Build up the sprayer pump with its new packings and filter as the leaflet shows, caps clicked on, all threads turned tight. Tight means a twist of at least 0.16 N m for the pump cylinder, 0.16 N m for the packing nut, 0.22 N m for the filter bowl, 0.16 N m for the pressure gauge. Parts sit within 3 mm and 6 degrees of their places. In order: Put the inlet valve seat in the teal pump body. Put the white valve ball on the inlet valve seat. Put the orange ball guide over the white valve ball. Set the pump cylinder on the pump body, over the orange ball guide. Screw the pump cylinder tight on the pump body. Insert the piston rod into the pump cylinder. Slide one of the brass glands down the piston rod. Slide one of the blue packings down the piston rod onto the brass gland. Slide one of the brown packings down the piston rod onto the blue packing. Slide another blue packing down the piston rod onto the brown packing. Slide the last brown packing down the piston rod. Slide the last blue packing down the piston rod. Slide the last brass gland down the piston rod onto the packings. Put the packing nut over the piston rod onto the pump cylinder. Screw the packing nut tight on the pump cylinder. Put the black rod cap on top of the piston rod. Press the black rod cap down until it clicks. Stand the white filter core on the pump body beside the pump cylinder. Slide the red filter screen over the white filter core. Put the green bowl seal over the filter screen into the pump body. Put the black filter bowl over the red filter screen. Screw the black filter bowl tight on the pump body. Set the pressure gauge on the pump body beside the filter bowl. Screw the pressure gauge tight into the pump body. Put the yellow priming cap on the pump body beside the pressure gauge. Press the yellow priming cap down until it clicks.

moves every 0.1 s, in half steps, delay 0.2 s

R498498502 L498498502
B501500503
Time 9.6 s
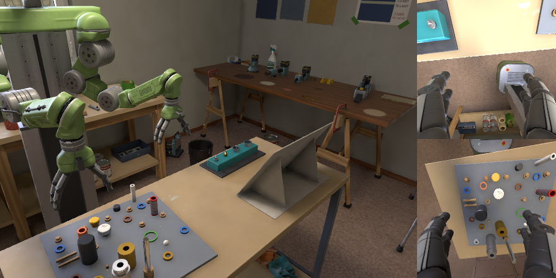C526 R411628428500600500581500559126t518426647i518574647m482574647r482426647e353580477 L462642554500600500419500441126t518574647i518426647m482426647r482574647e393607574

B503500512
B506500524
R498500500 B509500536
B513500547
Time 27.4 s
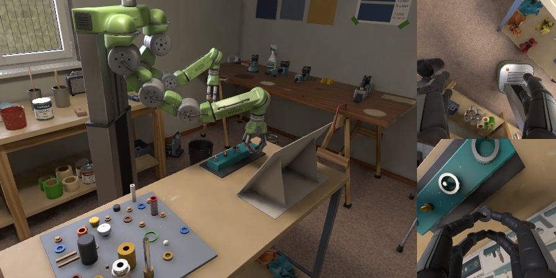C526 R556662558500600500599500510016t518484646i518515645m482505642r482494642e480613552 L510642685500600500483500402126t518574647i518426647m482426647r482574647e446607651

R499546484
R499538494
R496528500
R496518500
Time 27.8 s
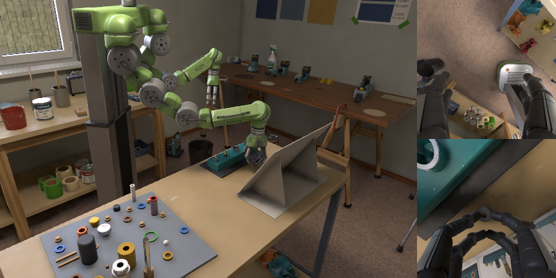C526 R556674551500600500599500510016t518484646i518515645m482505642r482494642e479615550 L510642685500600500483500402126t518574647i518426647m482426647r482574647e446607651

R498508500
hold
hold
hold
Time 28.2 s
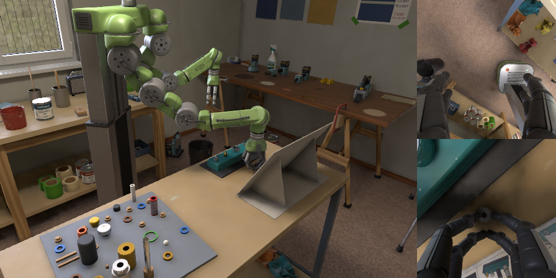C526 R556678551500600500599500510016t518484646i518515645m482505642r482494642e478616550 L510642685500600500483500402126t518574647i518426647m482426647r482574647e446607651

hold
hold
R498500500
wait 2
Rt500511495i501490497m500495497r500505498
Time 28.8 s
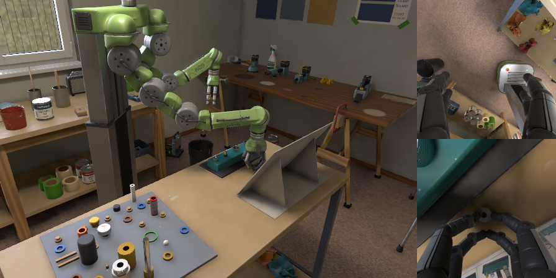C526 R556678551500600500599500510016t518484646i518515645m482505642r482494642e478616550 L510642685500600500483500402126t518574647i518426647m482426647r482574647e446607651

Rt500504498i500497499m500498499r500502499
Rt500499500i500501500m500501500r500499500
Rt500498500m500501500
Rt500497500i500501499m500502500r500498500
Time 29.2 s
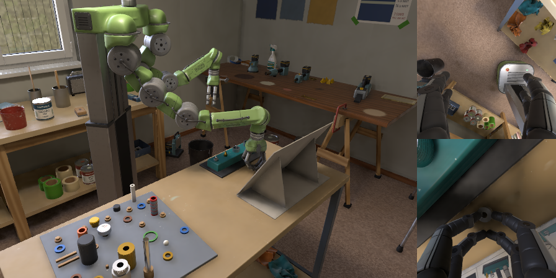C526 R556678551500600500599500510017t518484645i518516646m482506642r482493642e478616550 L510642685500600500483500402126t518574647i518426647m482426647r482574647e446607651

Rt500497500i500502499m500502500r500498500
Rt500493501i500506500m500508501r500491501
Rt500490502i500507501m500514503r500487503
Ri500506501m500514503r500487503
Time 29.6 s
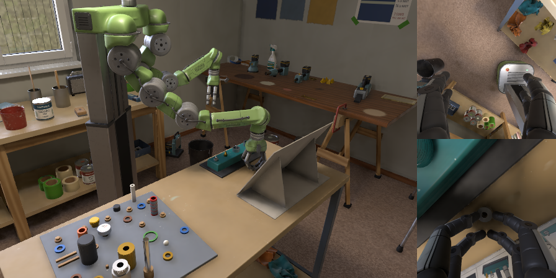C526 R556679551500600500599500510021t518481645i518518645m482508643r482491642e478616550 L510642685500600500483500402126t518574647i518426647m482426647r482574647e446607651

Rt500497501i500504501m500511503r500490503
Rt500501500
Rm500504501r500496501
hold
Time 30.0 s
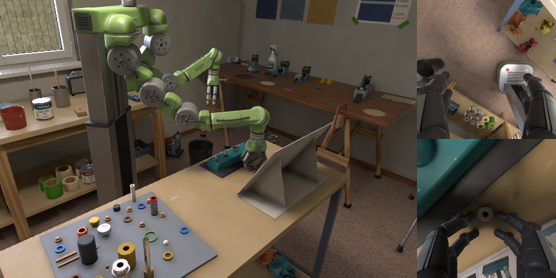C526 R556679551500600500599500510036t518473647i518525646m482522646r482478645e478616550 L510642685500600500483500402126t518574647i518426647m482426647r482574647e446607651

hold
R496498500t500506500i500495500m500494500r500506500
R496496500t500512500i500489500m500488500r500511500
Rt500512500i500488500m500488500r500512500
R496498498t500502499i500498499m500497499r500502499
Rt500507498i500490497m500490497r500510497
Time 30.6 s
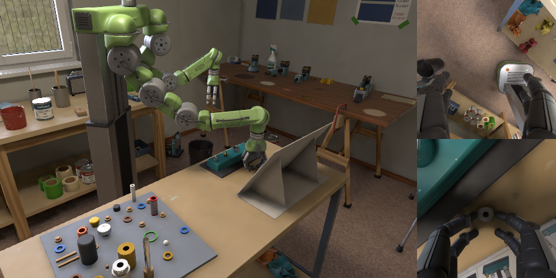C526 R556678551500600500599500510026t518480647i518521647m482521647r482479647e478616550 L510642685500600500483500402126t518574647i518426647m482426647r482574647e446607651

Rt500508497i500488496m500489496r500511496
R498500500t500509497i500487496m500488496r500512496
Rt500509497i500487495m500492497r500508497
Ri500486495m500494498r500506498
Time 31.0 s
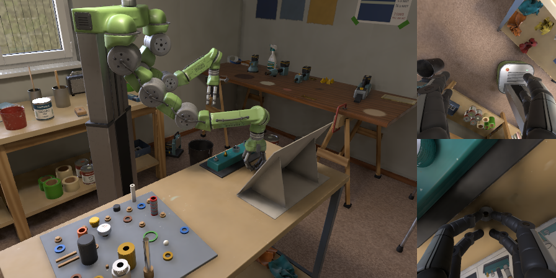C526 R555678551500600500599500510013t518486646i518515646m482510645r482490644e478616550 L510642685500600500483500402126t518574647i518426647m482426647r482574647e446607651

Rt500511496i500484494m500493497r500507497
Rt500512495i500483493m500492496r500508497
R496498500i500482492m500491495r500509496
R496480500t500513494i500481491m500490495r500510495
R498456504
R498430526
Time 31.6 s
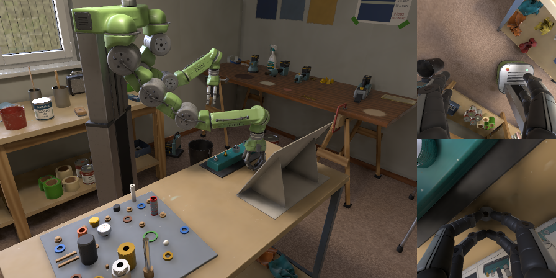C526 R555678551500600500599500510013t518486646i518515646m482505643r482494643e478616550 L510642685500600500483500402126t518574647i518426647m482426647r482574647e446607651

R493420554500502500500i500481492m500491496r500509496
R493418582500504500500
R491426602
R491442606500504502500
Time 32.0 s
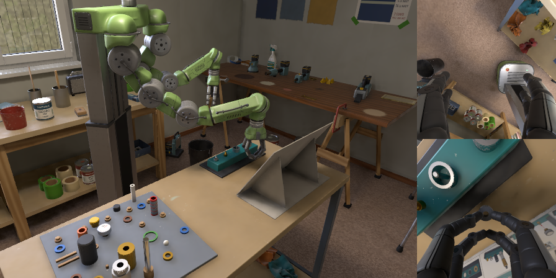C526 R555664558501600500600499509013t518486646i518515646m482505643r482494643e478615552 L510642684500600500483500402126t518574647i518426647m482426647r482574647e446607651

R490458597502504502500
R492482572
R494500546502502500500
R496508520
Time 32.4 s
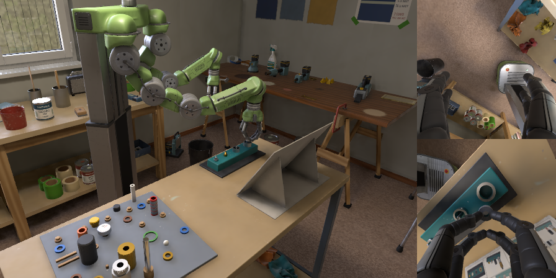C526 R553653580500600500600500507013t518486646i518515647m482505643r482494643e480610562 L510642685500600500483500402126t518574647i518426647m482426647r482574647e446607651

R497502506
hold
hold
R496502502501500494500
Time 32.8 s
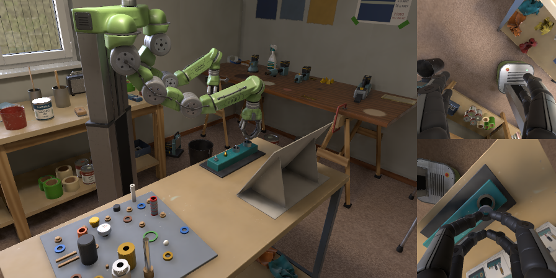C526 R553654584500600500600500506013t518486646i518515647m482505643r482494643e480609565 L510642685500600500483500402126t518574647i518426647m482426647r482574647e446607651

R496504504499500490500
R495510508499500488500
R497514508501500486500
R497516508501500488500
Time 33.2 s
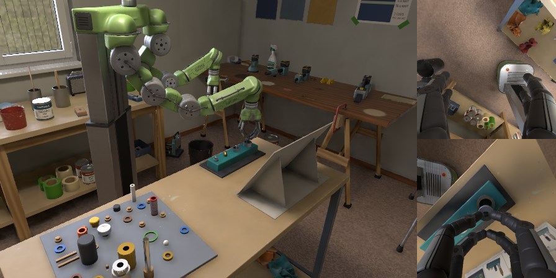C526 R553655585503600500600497506013t518486646i518515647m482505643r482494643e478611565 L510642685500600500483500402126t518574647i518426647m482426647r482574647e446607651

R497514506501500490500
R498512502501500494500
R496514500
R496510498
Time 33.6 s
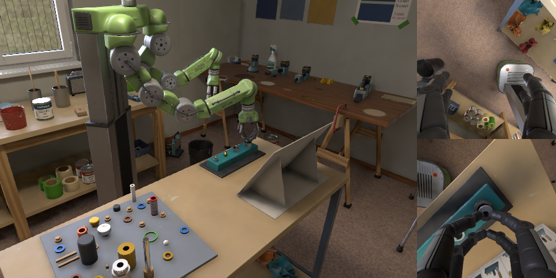C526 R553659587512599501599488506013t518486646i518515647m482505643r482494643e474616565 L510642685500600500483500402126t518574647i518426647m482426647r482574647e446607651

R496506498
R496500498
R492500497
R490500497
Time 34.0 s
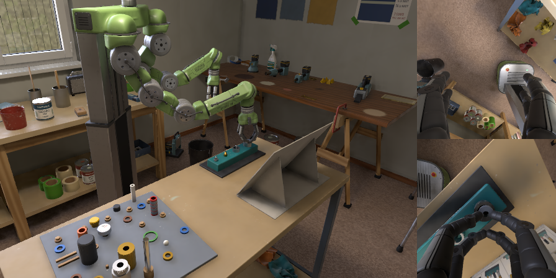C526 R553661587512599501599488506013t519486646i518515647m482505643r482494643e473617565 L510642685500600500483500402126t518574647i518426647m482426647r482574647e446607651

hold
R496500500499500506500
R498500498499500512500
R502500498499500516500
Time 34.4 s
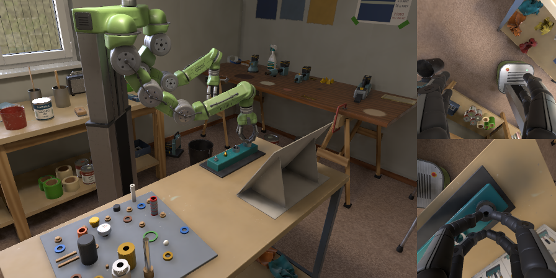C526 R552661587512599501599488506013t519487646i518516647m482505643r482494643e472618565 L510642685500600500483500402126t518574647i518426647m482426647r482574647e446607651

R504502498501500516500t500511495i500481491m500492496r500508496
R502502498501500512500
R500502498
R500500498500500500500m500491496
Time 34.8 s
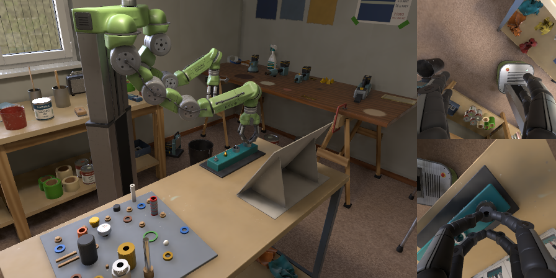C526 R553662587502600500600498506013t519487646i518516647m482506643r482494643e478613566 L510642685500600500483500402126t518574647i518426647m482426647r482574647e446607651

hold
hold
hold
hold
Rt500510496i500483493m500493497r500507497
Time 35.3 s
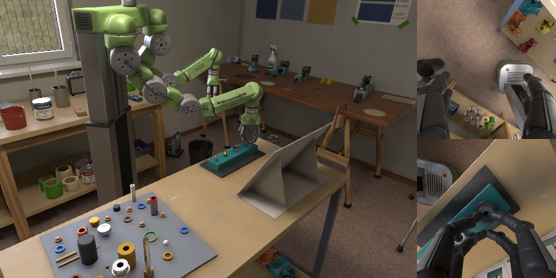C526 R553662587500600500600500506013t519487646i518516647m482505643r482494643e479611566 L510642685500600500483500402126t518574647i518426647m482426647r482574647e446607651

Rt500503498i500492496m500502500r500498500
Rt500494500i500503499m500513503r500488503
Rt500491500i500507500m500516503r500485503
Rt500491501i500509501r500487503
Rt500496501i500506501
Ri500502500
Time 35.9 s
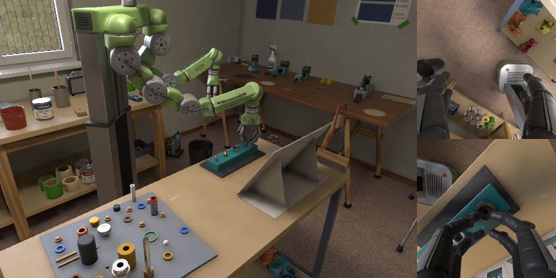C526 R553662587500600500600500506019t519482646i518517646m482515646r482485645e479611566 L510642685500600500483500402126t518574647i518426647m482426647r482574647e446607651

hold
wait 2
R491484487i500499500
R482468470500496500500
R467462443500480500500
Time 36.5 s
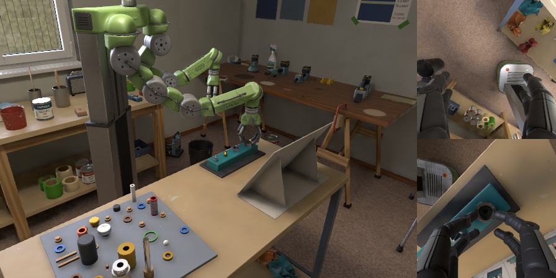C526 R553662587500600500600500506028t519478647i518522646m482522646r482478647e479611566 L510642685500600500483500402126t518574647i518426647m482426647r482574647e446607651

R453466418500464500500
R442474399500454500500
R437478390500450502500
R435484388498450502500
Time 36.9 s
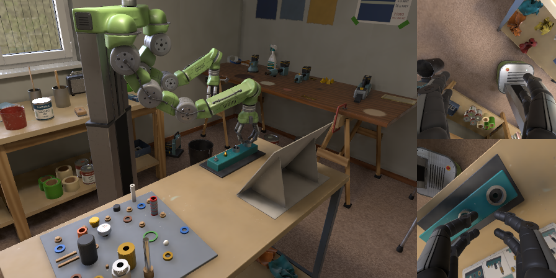C526 R547656576501600500598499519027t519478647i518521646m482522646r482478647e474615560 L510642685500600500483500402126t518574647i518426647m482426647r482574647e446607651

R437488388498452502500
R437492388498452502500
R435492386498452502500
R435496386500452502500
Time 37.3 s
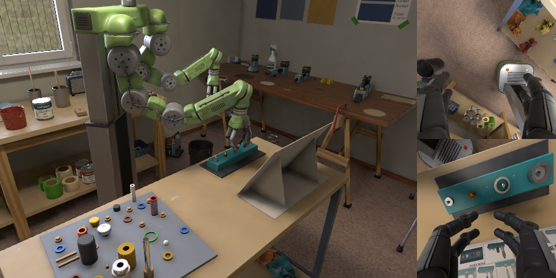C526 R535652553502600500586498552027t519478647i518521646m482522646r482478647e462617550 L510642684500600500483500402126t518574647i518426647m482426647r482574647e446607651

R435498386500452502500
R435500386498452502500
R435500388498452502500
R435502386498452502500
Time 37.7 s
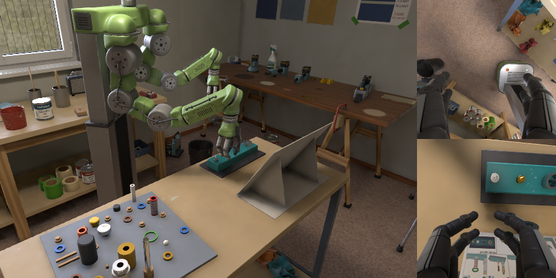C526 R522651530501600501563498578027t519478647i518521646m482522646r482478647e450616542 L510642685500600500483500402126t518574647i518426647m482426647r482574647e446607651

R437504386498452502500
R437504388498452502500
R435504388498454502500
R435506386498454500500
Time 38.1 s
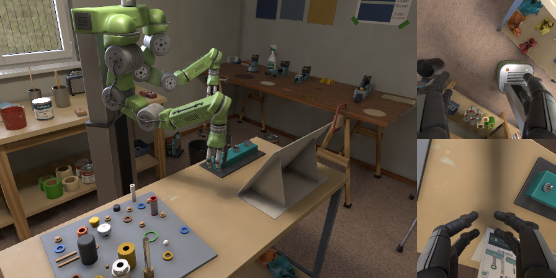C526 R509651506501600501533499594027t519478647i518521646m482522646r482478647e443613537 L510642684500600500483500402126t518574647i518426647m482426647r482574647e446607651

R437508388498452500500
R437510388498452500500
R437512388498452502500
R437514388498452502500
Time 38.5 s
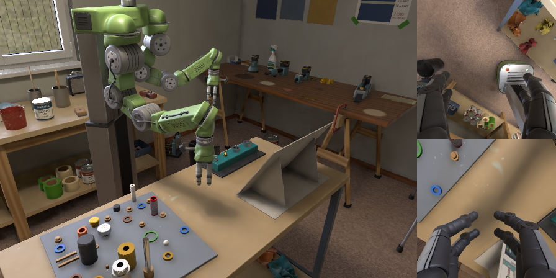C526 R497652483501600501500499600027t519478647i518521646m482522646r482478647e440611530 L510642684500600500483500402126t518574647i518426647m482426647r482574647e446607651

R437516388498452500500
R437520390498452500500
R437522392498452500500
R442528401498454500500
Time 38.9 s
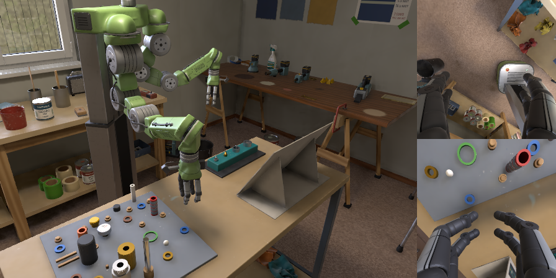C526 R484656459500600501466499594027t519478647i518521646m482522646r482478647e439608519 L510642684500600500483500402126t518574647i518426647m482426647r482574647e446607651

R451534416498460500500
R467534441498476500500
R481530466
R491518487
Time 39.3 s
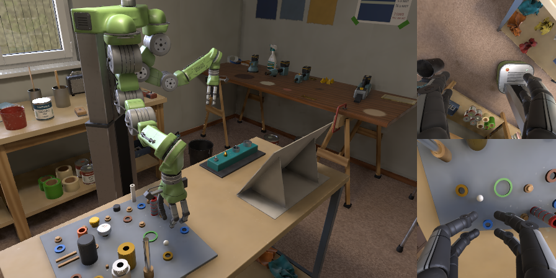C526 R473661440500600502440498580027t519478647i518521646m482522646r482478647e439605506 L510642684500600500483500402126t518574647i518426647m482426647r482574647e446607651

Re498466504
R500498502
R500498502498500500500
R500500502
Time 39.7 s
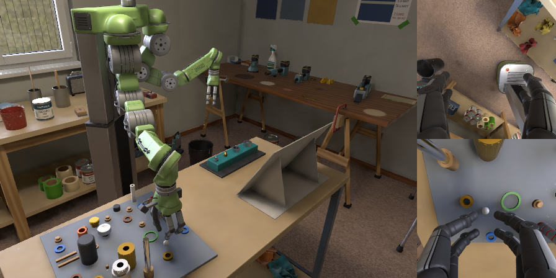C526 R470666434500600501434499575027t519478647i518521646m482522646r482478647e438606503 L510642684500600500483500402126t518574647i518426647m482426647r482574647e446607651

R505514506498500500500
R511528509496500500500
R507540509
R501544506
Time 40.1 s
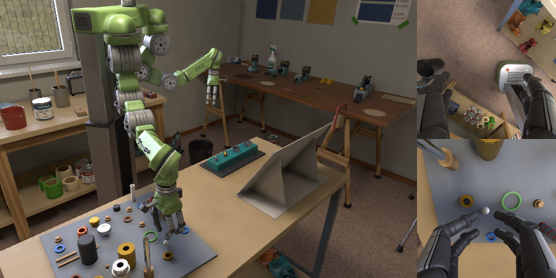C526 R470667434500600500434500575027t519478647i518521646m482522646r482478647e439607504 L510642684500600500483500402126t518574647i518426647m482426647r482574647e446607651

R500538504
R498528502
R498514500
hold
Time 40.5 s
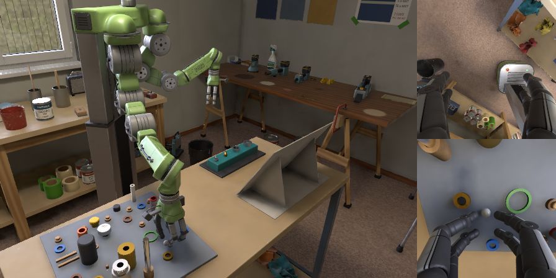C526 R472676435500600499434500575027t519478647i518521646m482522646r482478647e439611505 L510642684500600500483500402126t518574647i518426647m482426647r482574647e446607651

hold
Rm500499500
Rt500503500i500498500m500498500r500503500
Rt500506500i500495500m500492500r500505500
Rm500490500
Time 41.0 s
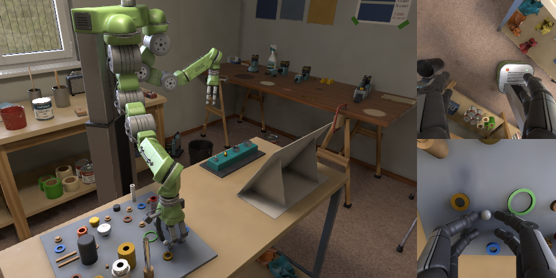C526 R472678435500600499434501575027t519478647i518521646m482522646r482478647e439611505 L510642684500600500483500402126t518574647i518426647m482426647r482574647e446607651

Rt500506500i500495500m500496500r500505500
Rt500505500i500495500m500495500r500505500
Rt500501500i500498500r500505500
R498502502t500503499i500496499m500496499r500503499
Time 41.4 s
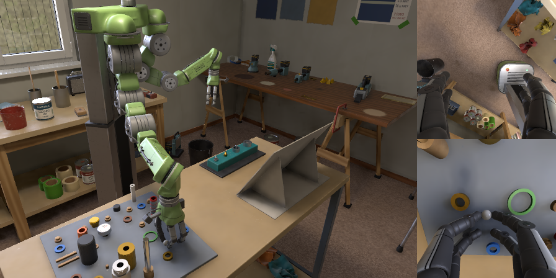C526 R472678435500600499434501575016t519485647i518517647m482515646r482483647e439611505 L510642684500600500483500402126t518574647i518426647m482426647r482574647e446607651

Rt500507497i500491496m500493497r500506497
Rt500508497i500489496m500492497r500507497
Rt500509497i500489496m500493497r500507497
hold
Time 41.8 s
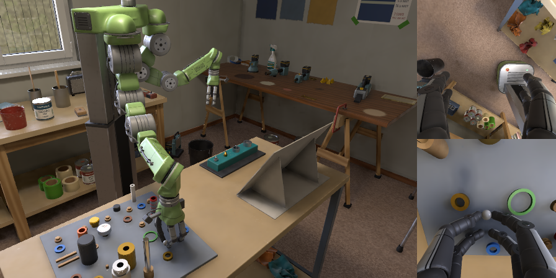C526 R472678435500600499434501575014t519486647i518515646m482509645r482489645e439611505 L510642684500600500483500402126t518574647i518426647m482426647r482574647e446607651

Rt500508497
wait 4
R498496502
R498480502
R500458504
R510442523
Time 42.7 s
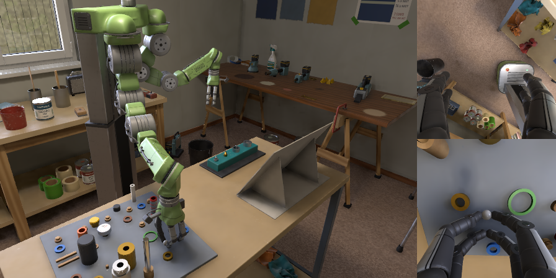C526 R472678435500600499434501575013t519486647i518515646m482506644r482492644e439611505 L510642684500600500483500402126t518574647i518426647m482426647r482574647e446607651

R524440550
R541448580
R552458601
R559468611
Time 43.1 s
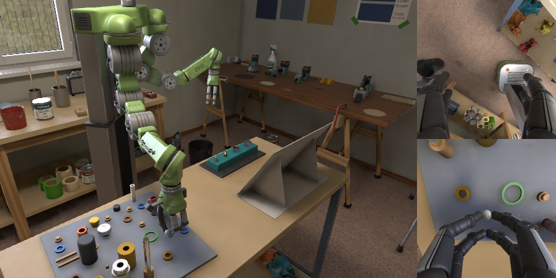C526 R474668439500600499434501575013t519486647i518515646m482506644r482492644e439609509 L510642684500600500483500402126t518574647i518426647m482426647r482574647e446607651

R561474612
R559480613
R559482613
R561484614
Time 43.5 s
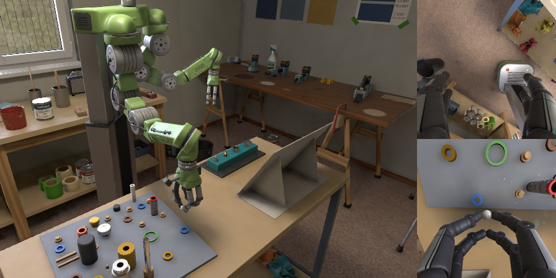C526 R486661461500600498434501575013t519486647i518515646m482506644r482492644e439610522 L510642684500600500483500402126t518574647i518426647m482426647r482574647e446607651

R561486614
R560488616
R560488616
R560490616
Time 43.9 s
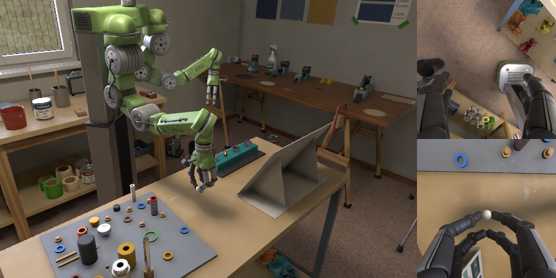C526 R498657484500600498434501575013t519486647i518515646m482506644r482492644e439611532 L510642684500600500483500402126t518574647i518426647m482426647r482574647e446607651

R561490614e520496526
R561492614e526494524
R559492613
R558494615
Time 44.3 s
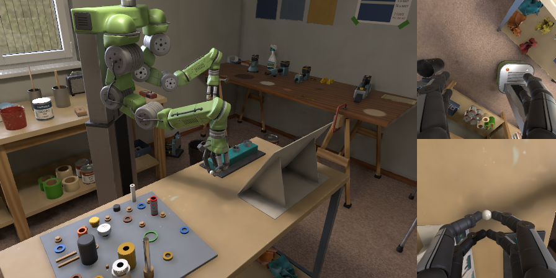C526 R511655508500600498434501575013t519486647i518515646m482506644r482492644e442611538 L510642684500600500483500402126t518574647i518426647m482426647r482574647e446607651

R561494614
R561494614
R561494614
R559496613
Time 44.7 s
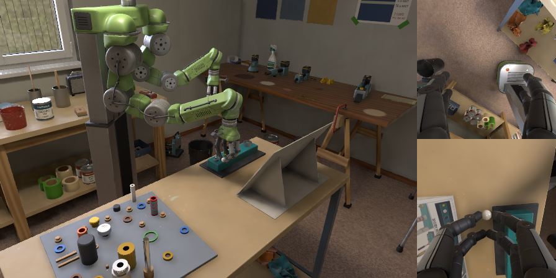C526 R524654532499600498434501575013t519486647i518515646m482506644r482492644e450611544 L510642684500600500483500402126t518574647i518426647m482426647r482574647e446607651

R559496613
R561498614
R561498614
R561500614
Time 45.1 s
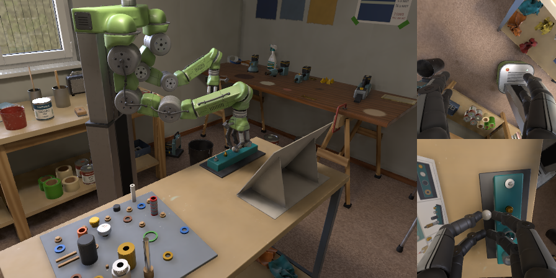C526 R536654556499600498434501575013t519486647i518515646m482506644r482492644e462609552 L510642685500600500483500402126t518574647i518426647m482426647r482574647e446607651

R559502611
R555504603
R548506590
R534510567
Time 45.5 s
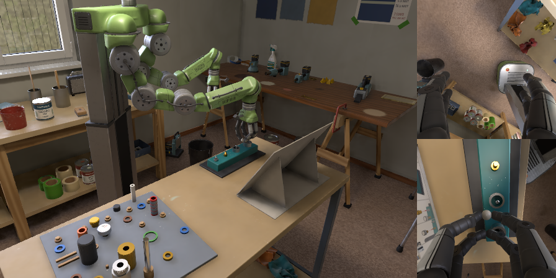C526 R549654580499600498434501575013t519486647i518515646m482506644r482492644e476604563 L510642685500600500483500402126t518574647i518426647m482426647r482574647e446607651

R522512544
R510508519
R502500504
hold
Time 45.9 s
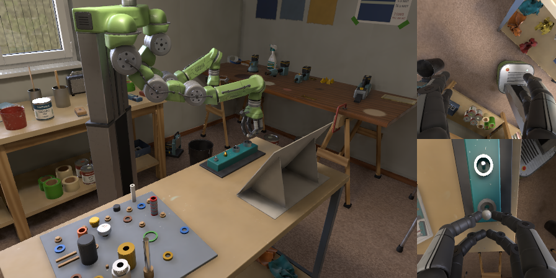C526 R557657595499600498434501575013t519486647i518515646m482506644r482492644e484597571 L510642685500600500483500402126t518574647i518426647m482426647r482574647e446607651

hold
hold
hold
R494504496
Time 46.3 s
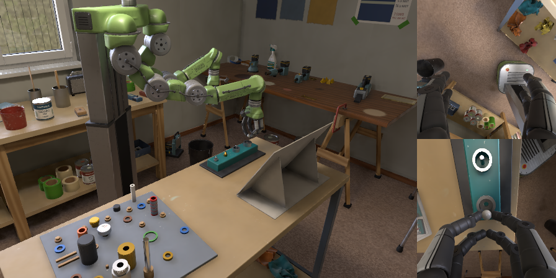C526 R558657596500600499434501575013t519486647i518515646m482506644r482492644e485597571 L510642685500600500483500402126t518574647i518426647m482426647r482574647e446607651

R491512491502500498500
R491518489
R493518491
R494518496
R496516498
